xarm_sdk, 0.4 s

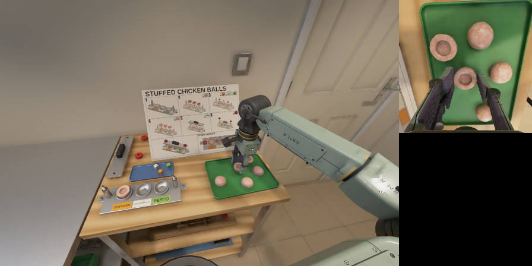R 586 -235 37, 0 0 -100, -100 1 0, 40. Base. Camera 242 -14 476, 79 -13 -60, -17 -99 0
arm.set_servo_cartesian([585.6, -234.8, 37.1, 180.0, 0.1, -90.4])
arm.set_gripper_position(287)
base.move(0.0, 0.0, 0.0)

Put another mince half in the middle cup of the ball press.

arm.set_servo_cartesian([585.6, -234.8, 44.6, 180.0, 0.1, -90.4])
arm.set_gripper_position(275)
base.move(-0.1, 0.0, 0.0)
